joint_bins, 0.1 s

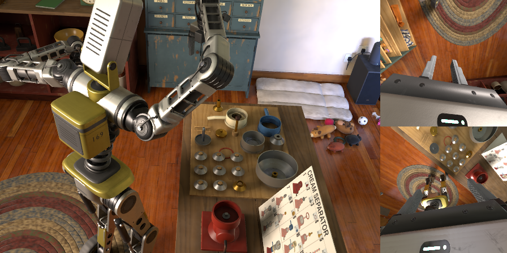R joints 158 35 -122 90 -39 105 -134, 357 -192 1329, 0 0 -100, 0 -100 0, 110. L joints 118 115 -116 132 -99 97 -144, 236 425 985, 0 0 -100, -29 96 0, 36. Torso joints 466. Base. Camera -603 -895 2036, 59 46 -66, 64 -77 4

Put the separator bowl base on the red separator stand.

127 127 128 127 128 128 127 255 128 127 127 127 128 128 128 84 128 127 128 126
